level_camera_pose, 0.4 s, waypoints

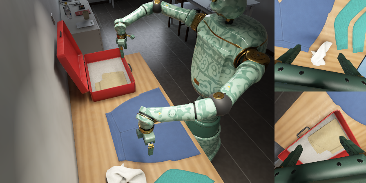R -133 774 1234, 4 100 0, -13 1 -99, 110. L 10 830 491, -1 100 0, 28 1 -96, 110. Base. Camera 1080, -3 70 72, 100 4 0
R467694559504600500487501401110 L503707373499600500528501404110 B500500500

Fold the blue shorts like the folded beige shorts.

R467693558504600500487501401110 L503707373499600501528501404110 B488582437
